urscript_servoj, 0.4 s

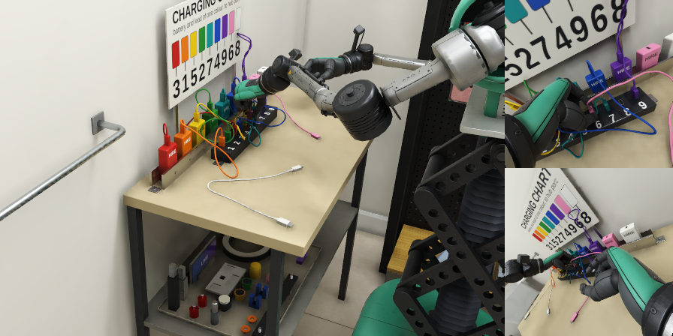R joints 7 26 -2 86 105 -53 -1, 502 -169 112, 0 98 -21, 100 0 0, 14, tips 15 26 124, 15 67 125, 7 43 74, -10 40 66, -21 39 59. L joints 53 22 -65 76 23 -49 63, 615 15 59, 13 -27 -96, -99 0 -13, 4, tips 16 -32 124, 17 -56 125, 7 -45 63, -10 -43 56, -22 -42 51. Torso joints 310. Base. Camera 28 1398 744, 33 -80 -50, -92 -40 4
servoj([0.1187, 0.4606, -0.0363, 1.5015, 1.8366, -0.9205, -0.0217]) # right
rq_move(219) # right
set_thumb([0.015, 0.026, 0.124]) # right
set_index([0.015, 0.067, 0.125]) # right
set_middle([0.007, 0.043, 0.074]) # right
set_ring([-0.010, 0.040, 0.066]) # right
set_little([-0.021, 0.039, 0.059]) # right
servoj([0.9292, 0.3800, -1.1392, 1.3333, 0.4093, -0.8549, 1.1029]) # left
rq_move(246) # left
set_thumb([0.016, -0.032, 0.124]) # left
set_index([0.017, -0.056, 0.125]) # left
set_middle([0.007, -0.045, 0.063]) # left
set_ring([-0.010, -0.043, 0.056]) # left
set_little([-0.022, -0.042, 0.051]) # left
set_torso([0.310])
set_base([0.000, 0.000, 0.0000])

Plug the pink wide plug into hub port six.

servoj([0.1251, 0.4618, -0.0390, 1.4992, 1.8345, -0.9200, -0.0164]) # right
rq_move(218) # right
servoj([0.9495, 0.3711, -1.1685, 1.2920, 0.4341, -0.8377, 1.1002]) # left
rq_move(255) # left
set_thumb([0.019, -0.068, 0.107]) # left
set_index([0.023, -0.023, 0.106]) # left
set_middle([0.007, -0.045, 0.062]) # left
set_ring([-0.010, -0.043, 0.055]) # left
set_little([-0.021, -0.041, 0.051]) # left
set_torso([0.308])
set_base([0.000, 0.000, -0.0001])
